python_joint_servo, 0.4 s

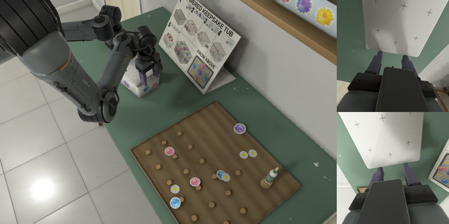R joints 9 2 -36 88 56 -98 -109, 427 -110 110, 0 -2 -100, 100 -2 1, 57. L joints 10 0 -34 85 61 -96 -118, 431 104 106, 1 -1 -100, -100 2 -1, 56. Torso joints 606. Base. Camera -53 -727 923, 41 43 -81, 71 -70 -1
right.servo_j([0.165, 0.042, -0.624, 1.531, 0.973, -1.706, -1.911])
right.gripper.move(0.057)
left.servo_j([0.175, -0.005, -0.597, 1.485, 1.070, -1.677, -2.062])
left.gripper.move(0.056)
torso.move(0.606)
base.move(0.000, 0.000, 0.000)

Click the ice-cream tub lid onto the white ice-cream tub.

right.servo_j([0.142, 0.011, -0.599, 1.507, 0.962, -1.648, -1.923])
left.servo_j([0.140, -0.055, -0.530, 1.463, 1.041, -1.605, -2.097])
